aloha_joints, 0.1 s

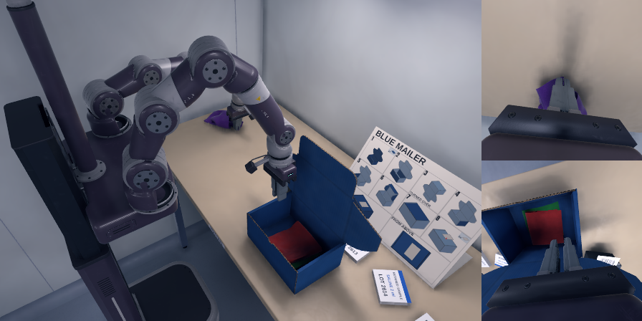R joints 17 20 21 108 -8 30 -10, 400 -306 186, -1 -7 -100, 0 100 -7, 13. L joints 3 74 14 45 -16 48 98, 593 266 18, -1 21 -98, -100 0 1, 2. Torso joints 808. Base. Camera -64 -870 951, 38 65 -66, 85 -53 -3
[0.059, 1.285, 0.244, 0.794, -0.281, 0.834, 1.702, 0.02, 0.291, 0.357, 0.366, 1.888, -0.140, 0.519, -0.170, 0.14, 0.808, 0.000, 0.000, 0.000]

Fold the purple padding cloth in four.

[0.059, 1.263, 0.254, 0.812, -0.280, 0.823, 1.695, 0.00, 0.291, 0.357, 0.366, 1.888, -0.140, 0.518, -0.170, 0.14, 0.808, 0.000, 0.000, 0.000]
